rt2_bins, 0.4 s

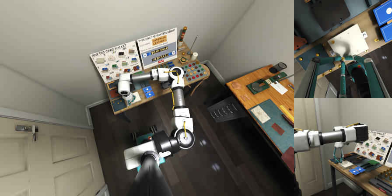R 456 31 41, 0 0 -100, -81 -59 0, 13, tips 0 -13 199, 11 6 199, -11 6 199. Camera 107 -22 968, 34 -11 -93, -30 -95 0

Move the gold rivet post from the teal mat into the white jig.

0 118 148 137 131 118 104 235 128 128 128 128 128 128 128 128 128
